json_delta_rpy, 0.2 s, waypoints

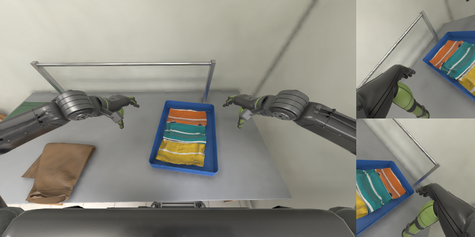R 440 -241 240, 13 1 -99, 94 31 12, 96, tips 15 -12 123, 21 106 124, 4 106 125, -12 107 121, -28 104 102. L 438 216 239, 13 0 -99, -92 37 -12, 96, tips 15 12 123, 21 -106 124, 4 -106 125, -13 -107 121, -28 -104 102. Base. Head 0 52. Camera 97 0 653, 61 0 -79, 0 -100 0

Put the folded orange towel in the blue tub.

{"done": true}
